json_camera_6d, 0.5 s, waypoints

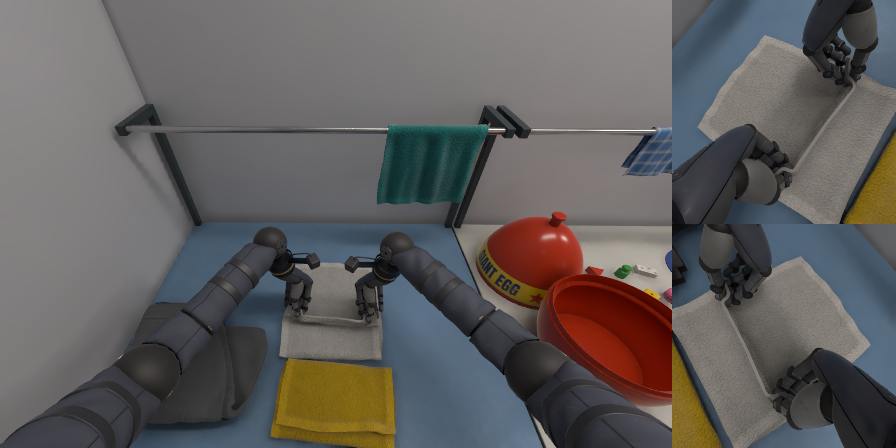R 80 236 734, 2 99 13, -41 -11 91, 0, tips 16 42 123, 22 53 126, 5 51 126, -13 47 122, -27 49 109. L -95 228 741, -7 99 13, -46 8 -89, 0, tips 13 -45 122, 19 -56 126, 3 -53 125, -12 -49 121, -28 -50 109. Base. Head 0 42. Camera 1494, 0 -74 -67
{"right": {"position": [0.080, 0.236, 0.734], "rotation": [-0.914, 0.073, -0.400, -0.406, -0.107, 0.908], "gripper": 0.000, "thumb": [0.016, 0.042, 0.123], "index": [0.022, 0.053, 0.126], "middle": [0.005, 0.051, 0.126], "ring": [-0.013, 0.047, 0.122], "little": [-0.027, 0.049, 0.109]}, "left": {"position": [-0.095, 0.228, 0.741], "rotation": [0.886, 0.116, -0.448, -0.458, 0.082, -0.885], "gripper": 0.000, "thumb": [0.013, -0.045, 0.122], "index": [0.019, -0.056, 0.126], "middle": [0.003, -0.053, 0.125], "ring": [-0.012, -0.049, 0.121], "little": [-0.028, -0.050, 0.109]}, "base": [0.000, 0.000, 0.000], "head": [0.000, 0.734]}

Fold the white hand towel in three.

{"right": {"position": [0.081, 0.245, 0.748], "rotation": [-0.915, 0.049, -0.400, -0.403, -0.059, 0.913], "gripper": 0.000, "thumb": [0.019, 0.073, 0.106], "index": [0.019, 0.034, 0.117], "middle": [0.005, 0.041, 0.120], "ring": [-0.013, 0.047, 0.122], "little": [-0.027, 0.049, 0.109]}, "left": {"position": [-0.096, 0.237, 0.755], "rotation": [0.892, 0.091, -0.442, -0.446, 0.033, -0.894], "gripper": 0.001, "thumb": [0.020, -0.072, 0.107], "index": [0.020, -0.036, 0.117], "middle": [0.005, -0.045, 0.120], "ring": [-0.012, -0.049, 0.121], "little": [-0.028, -0.050, 0.109]}, "base": [0.000, 0.000, 0.000], "head": [-0.001, 0.734]}
